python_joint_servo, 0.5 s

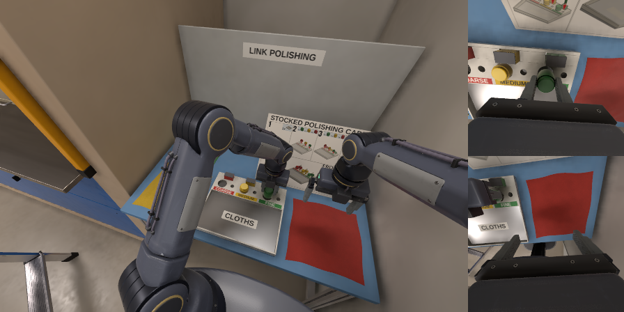R joints -38 17 -22 106 -14 64 24, 400 -141 222, 0 0 -100, 0 -100 0, 110. L joints -26 50 -6 89 -18 51 35, 492 29 75, 0 0 -100, 0 -100 0, 37. Torso joints 524. Base. Camera 49 25 718, 65 22 -73, 32 -95 0
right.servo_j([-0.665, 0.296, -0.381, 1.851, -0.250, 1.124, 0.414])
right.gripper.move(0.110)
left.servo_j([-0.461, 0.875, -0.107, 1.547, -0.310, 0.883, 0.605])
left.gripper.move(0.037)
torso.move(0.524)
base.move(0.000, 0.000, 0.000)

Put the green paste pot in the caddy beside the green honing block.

left.servo_j([-0.463, 0.885, -0.114, 1.554, -0.317, 0.863, 0.611])
left.gripper.move(0.027)
